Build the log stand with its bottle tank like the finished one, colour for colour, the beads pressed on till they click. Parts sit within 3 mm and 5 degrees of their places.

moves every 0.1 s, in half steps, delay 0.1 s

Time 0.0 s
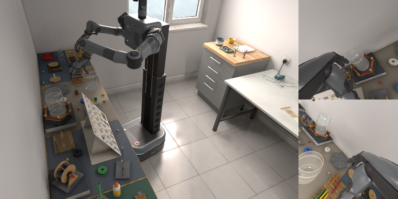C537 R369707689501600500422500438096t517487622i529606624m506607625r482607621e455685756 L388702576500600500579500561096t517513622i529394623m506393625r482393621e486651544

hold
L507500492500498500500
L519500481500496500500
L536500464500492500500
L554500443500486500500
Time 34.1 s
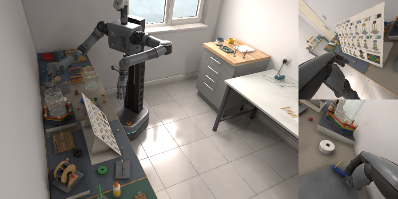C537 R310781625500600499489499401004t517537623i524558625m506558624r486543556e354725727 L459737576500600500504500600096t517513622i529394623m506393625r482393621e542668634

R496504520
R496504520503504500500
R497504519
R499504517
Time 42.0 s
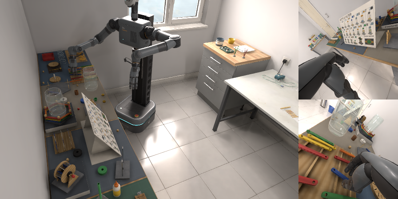C537 R335779709500600500514500401021t517528624i525565625m506565625r487540567e377728807 L480737610500600500504500600096t517513622i529394623m506393625r482393621e562668667

R500510500
R500510500
R502510501
R502510501
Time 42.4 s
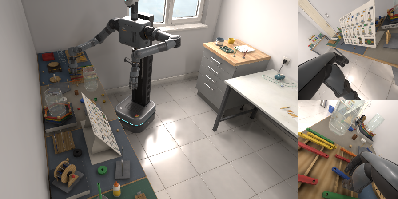C537 R335781709500600500514500401021t517528624i525565625m506565625r487540567e377728807 L480737610500600500504500600096t517513622i529394623m506393625r482393621e562668667

R500510500
R500510500
R500508500
R500500500
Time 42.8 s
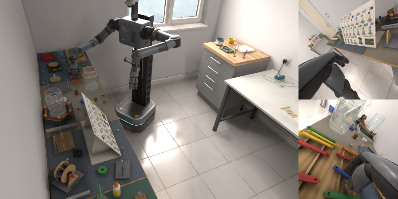C537 R335783709500600500514500401021t517528624i525565625m506565625r487540567e378729806 L480737610500600500504500600096t517513622i529394623m506393625r482393621e562668667

Rt500501500
hold
hold
hold
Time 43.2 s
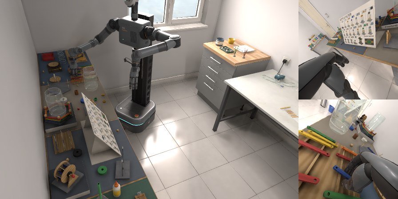C537 R335783709500600500514500401020t517529624i525565625m506565625r487540567e378729806 L480737610500600500504500600096t517513622i529394623m506393625r482393621e562668667

hold
Rt500503500i500497500m500497500
Rt500505500i499494500m500495500
Rt500505500m500495500
Rt500505500i499494500m500495500
Rt500505500i499494500m500495500
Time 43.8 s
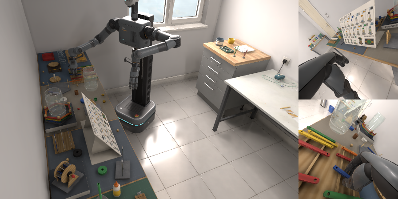C537 R335783709500600500514500401012t517532624i525560625m506561625r487540567e378729806 L480737610500600500504500600096t517513622i529394623m506393625r482393621e562668667

Rt500501500i499494500m500495500
Rt501508497i500495498m500497498r500500499
Rt503523491i499489495m500491495r500500497
Rt505536483i499484492m500486492
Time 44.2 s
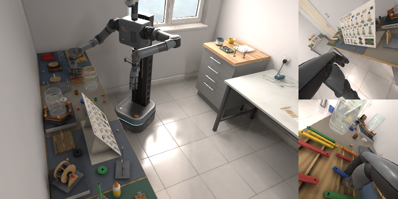C537 R335783709500600500514500401008t517533624i524556626m506557625r487540567e378729806 L480737610500600500504500600096t517513622i529394623m506393625r482393621e562668667

Rt505537481i498481491m500484491r500500497
Ri498480491m500483491r500500497
Rr500500497
Rr500500497
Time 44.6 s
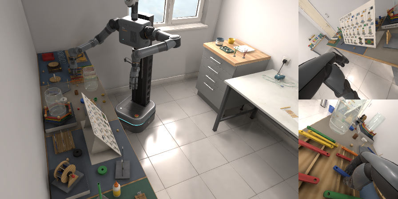C537 R335783709500600500514500401005t516536623i524557625m506557624r487540563e378729806 L480737610500600500504500600096t517513622i529394623m506393625r482393621e562668667

Rr500500497
hold
Rt506535482r500501497
hold
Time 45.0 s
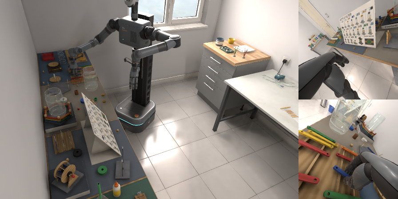C537 R335783709500600500514500401004t516536623i524557625m506557624r487540559e378729806 L480737610500600500504500600096t517513622i529394623m506393625r482393621e562668667

R500498500
R500482500m500483490r500501499
R500462500
R500432500
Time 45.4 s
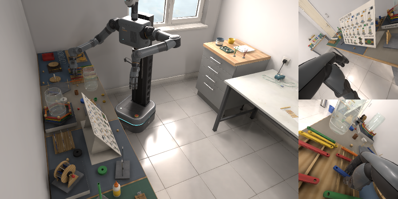C537 R335782709500600500514500401004t516536623i524557625m506557624r487542557e377728807 L480737610500600500504500600096t517513622i529394623m506393625r482393621e562668667

R500412500500502500500
R500428500500514500500
R502462501500524500500
R500488500500532500500
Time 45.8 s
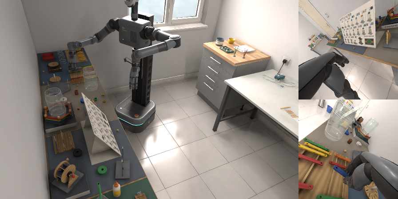C537 R335766709499600500510500400004t516536623i524557625m506557624r487542557e375725809 L480737610500600500504500600096t517513622i529394623m506393625r482393621e562668667

R500498500498536499500
R500500500500538500500
R500500500500540500500
R503500500500538500500
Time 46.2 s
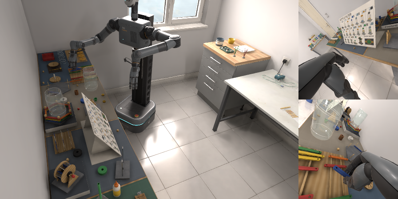C537 R335765709500600500484500401004t516536623i524557625m506557624r487542557e379727811 L480737610500600500504500600096t517513622i529394623m506393625r482393621e562668667

R502502501500538500500
R500500500500538500500
R500502500500538500500
R500500500500538500500
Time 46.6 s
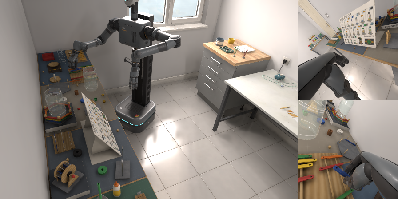C537 R335765709500600500456500410004t516536623i524557625m506557624r487542557e384732810 L480737610500600500504500600096t517513622i529394623m506393625r482393621e562668667

R500500500500538500500
R501500498502538501500
R503502500502538501500
R500502500500538500500
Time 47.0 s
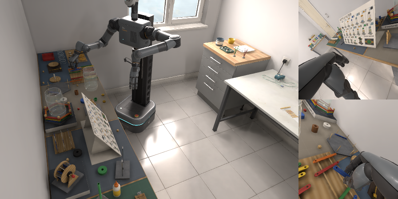C537 R335765709500600500432500427004t516536623i524557625m506557624r487542557e389737806 L480737610500600500504500600096t517513622i529394623m506393625r482393621e562668667

R500500500500534500500
R500500500500526500500
R500500500500518500500t507535482i498479490r500501500
hold
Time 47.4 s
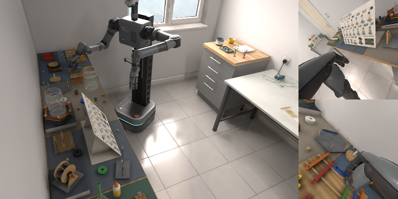C537 R335765709500600500416500446004t516536623i524557625m506557624r487542557e392740802 L480737610500600500504500600096t517513622i529394623m506393625r482393621e562668667

hold
hold
B504500500
B515500500
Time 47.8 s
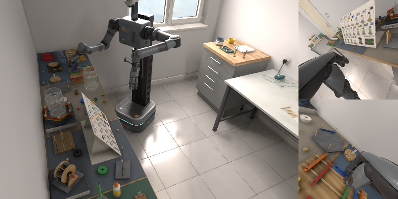C537 R335765709500600500414500449004t517536623i524557625m506557624r486543557e393740801 L480737610500600500504500600096t517513622i529394623m506393625r482393621e562668667

B529500500
B543500500
B552500500
B556500501
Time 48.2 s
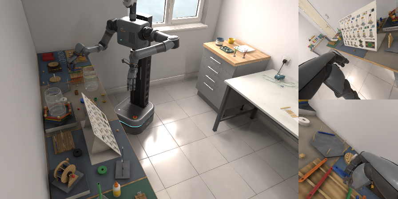C537 R329764700500600499414499449004t517536623i524557625m506557624r486543557e386740791 L474737601500600500504500600096t517513622i529394623m506393625r482393621e556668658

B555500501
B549500501
B537500500
B522500500
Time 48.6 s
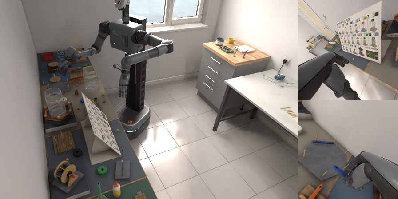C537 R316765679500600500414500449004t517536623i524557625m506557624r486543557e374740771 L461738580500600500504500600096t517513622i529394623m506393625r482393621e544668638

hold
hold
hold
hold
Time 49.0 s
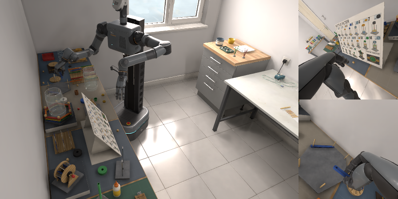C537 R313765675500600500414500449004t517536623i524557625m506557624r486543557e371740766 L458737576500600500504500600096t517513622i529394623m506393625r482393621e541668633

hold
hold
hold
hold
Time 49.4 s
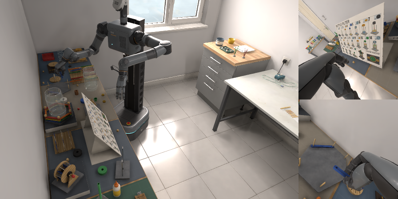C537 R313765675500600500414500449004t517536623i524557625m506557624r486543557e371740767 L458738576500600500504500600096t517513622i529394623m506393625r482393621e541668633

R498498499500506500500
R494500495500512500500
R488502490500522500500
R485500487500530500500
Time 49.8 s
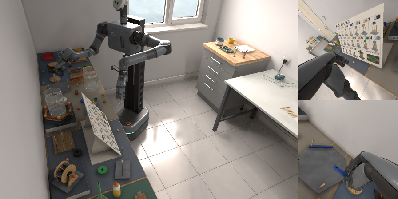C537 R313765674500600500412500453004t517536623i524557625m506557624r486543557e371741765 L458737576500600500504500600096t517513622i529394623m506393625r482393621e541668633

R483498486500534500500
R480500486500536500500
R480500486500536500500
R482500485502538501500
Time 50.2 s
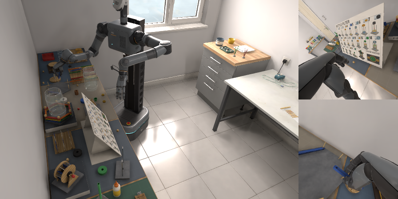C537 R309765672500600500403500476004t517536623i524557625m506557624r486543557e371742756 L458737576500600500504500600096t517513622i529394623m506393625r482393621e541668633

R482500485502538501500
R482500485500536500500
R480500486500536500500
R480500486499536502500
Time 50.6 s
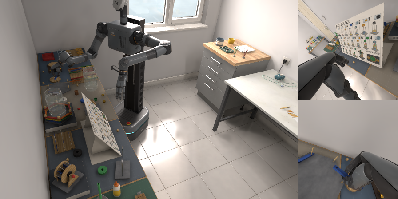C537 R305765668500600500400500504004t517536623i524557625m506557624r486543557e370742744 L458737576500600500504500600096t517513622i529394623m506393625r482393621e541668633

R479498485499536502500
R480500486500536500500
R480500486502536501500
R480500486502536501500
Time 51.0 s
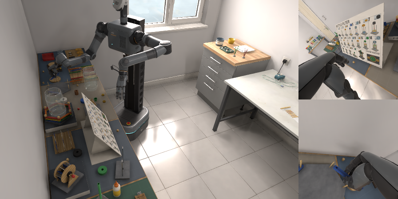C537 R300765665500600500405500531004t517536623i524557625m506557624r486543557e369739733 L458737576500600500504500600096t517513622i529394623m506393625r482393621e541668633

R480502486500536500500
R483508486500534500500
R489516491500524500500
R494522498500512500500
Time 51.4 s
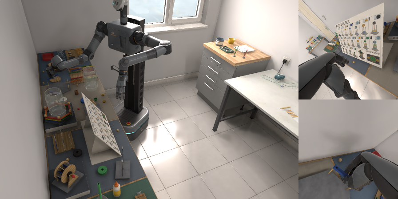C537 R296766662500600500417500556004t517536623i524557625m506557624r486543557e367733721 L458737576500600500504500600096t517513622i529394623m506393625r482393621e541668633

R497516500
hold
hold
hold
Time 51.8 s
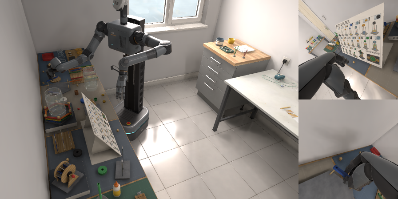C537 R295769661500600500420500560004t517536623i524557625m506557624r486543557e367732719 L458737576500600500504500600096t517513622i529394623m506393625r482393621e541668633

R497500503
R495502506500498500500
hold
hold
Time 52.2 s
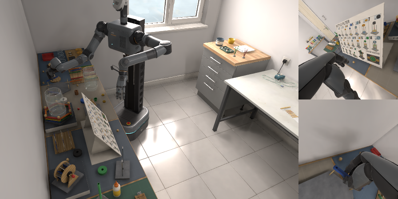C537 R294769662500600500420500559004t517536623i524557625m506557624r486543557e367733720 L458737576500600500504500600096t517513622i529394623m506393625r482393621e541668633

hold
hold
R500504503
R499508504
R499510504
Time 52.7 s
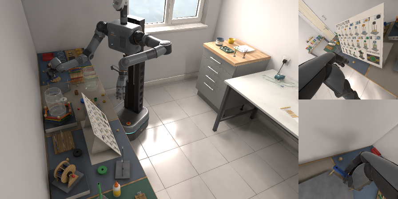C537 R294770662500600500420500559004t517536623i524557625m506557624r486543557e367733720 L458737576500600500504500600096t517513622i529394623m506393625r482393621e541668633

R499510502
R500510500t506534483i498478489m500484491
R500510500
R500512500
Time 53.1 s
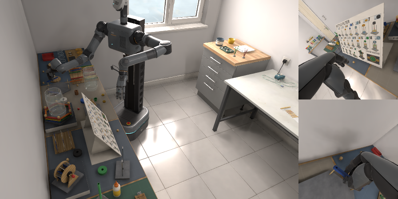C537 R294772663500600500420500559004t517536623i524557625m506557624r486543557e367733721 L458737576500600500504500600096t517513622i529394623m506393625r482393621e541668633

R499512502
R499512502
R500512500
R500510500
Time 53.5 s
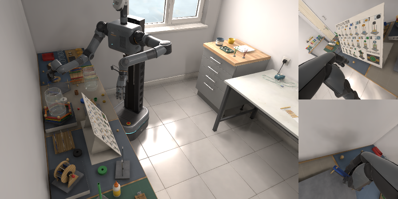C537 R294774663500600500420500559004t517536623i524557625m506557624r486543557e367733721 L458737576500600500504500600096t517513622i529394623m506393625r482393621e541668633

R499510502
R499512502
R500512500
R500512500e495500506
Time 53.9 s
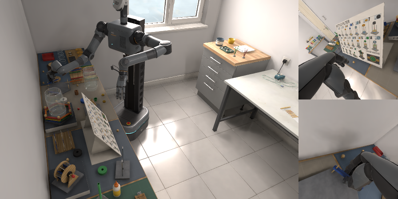C537 R294777663500600500420500559004t517536623i524557625m506557624r486543557e368734721 L458737576500600500504500600096t517513622i529394623m506393625r482393621e541668633

R499510502e495500506
R499510502
R500510503
R499510502
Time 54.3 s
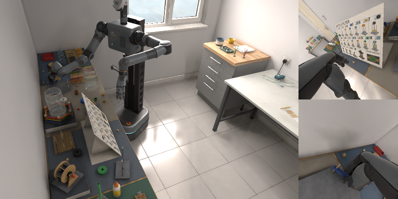C537 R294779663500600500420500559004t517536623i524557625m506557624r486543557e367734721 L458737576500600500504500600096t517513622i529394623m506393625r482393621e541668633

R499512502
R499510502
R499508502
hold
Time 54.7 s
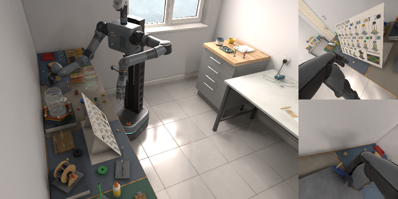C537 R294781663500600500420500559004t517536623i524557625m506557624r486543557e367734721 L458737576500600500504500600096t517513622i529394623m506393625r482393621e541668633

R500500500
hold
hold
hold
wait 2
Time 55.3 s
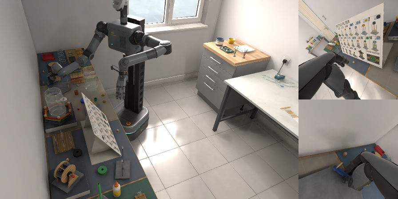C537 R294781663500600500420500559004t517536623i524557625m506557624r486543557e367734721 L458737576500600500504500600096t517513622i529394623m506393625r482393621e541668633

Rt505532486i498480491m500486493
Rt502515495i499491497m500493497
Rt500500499i500501500m500501500
Rt500499500i500501500
Rt500499500i500502500m500502500
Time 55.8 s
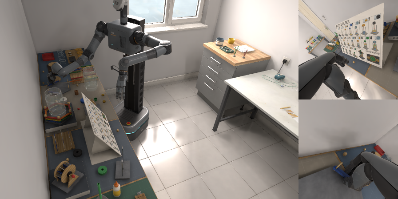C537 R294781663500600500420500559008t517534623i524558625m506558624r486543557e367734721 L458737576500600500504500600096t517513622i529394623m506393625r482393621e541668633

R500500503t500499500i500502500m500502500
Rt500497500i500504500m500504500
Rt500495500i501506500m500505500r500498504
Ri500504500m500503500r500497506
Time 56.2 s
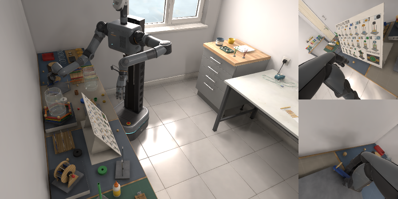C537 R294781663500600500420500559013t517532623i525561625m506561624r486543557e367734721 L458737576500600500504500600096t517513622i529394623m506393625r482393621e541668633

Rr500498507
Rt500498500r500499506
hold
Rm500501500r500500502
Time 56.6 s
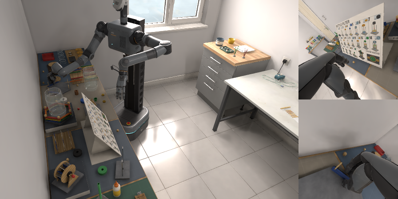C537 R294781663500600500420500559019t517528623i525564625m506563624r487540565e367734721 L458737576500600500504500600096t517513622i529394623m506393625r482393621e541668633

R500488500
R500470500
R502444507500502500500t500501500
R509420518
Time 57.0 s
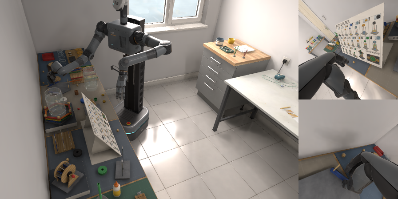C537 R294777663500600500420500559020t517528623i525564625m506564624r487540566e367734721 L458737576500600500504500600096t517513622i529394623m506393625r482393621e541668633

R523430545503508503500t500502500
R536462576505514504500
R544488594505516504500
R546498598505516504500e547540560
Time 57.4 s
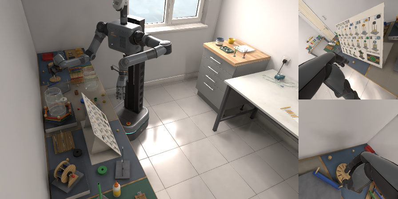C537 R300765675498600502424497565018t517530623i525564625m506564624r487540566e369738728 L458737576500600500504500600096t517513622i529394623m506393625r482393621e541668633

R548502599507516504500e555536556
R549504598507516504500e562530551
R549504598507518504500e570526545
R548504599507518504500e575522541
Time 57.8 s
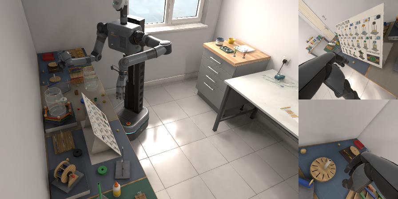C537 R310764696495600505432492573018t517530623i525564625m506564624r487540566e381745741 L458737576500600500504500600096t517513622i529394623m506393625r482393621e541668633

R549504600507518504500e574518543
R549504600506518502500e569512549
R546510592506516502500e563506552
R540518583505514504500e558500553
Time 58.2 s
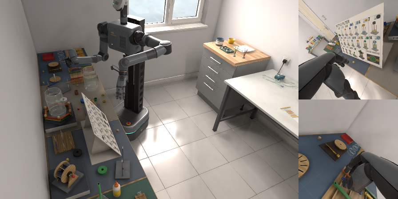C537 R320765718493599510443488581018t517530623i525564625m506564624r487540566e396749751 L458737576500600500504500600096t517513622i529394623m506393625r482393621e541668633

R530534561505510504500
R518550535504506501500
R506550515
R500542503
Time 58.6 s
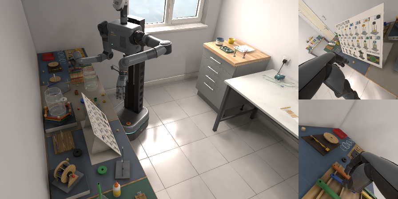C537 R326773729492599513448485584018t517530623i525564625m506564624r487540566e407749760 L458737576500600500504500600096t517513622i529394623m506393625r482393621e541668633

R500528500
hold
hold
hold
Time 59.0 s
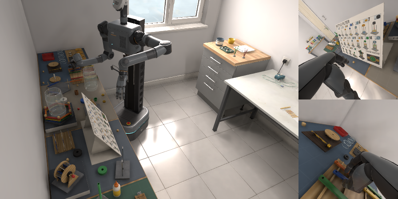C537 R326778729492599513448484584018t517530623i525564625m506564624r487540566e409749760 L458737576500600500504500600096t517513622i529394623m506393625r482393621e541668633

hold
R498502499
R494504498
R493506499
R494506501
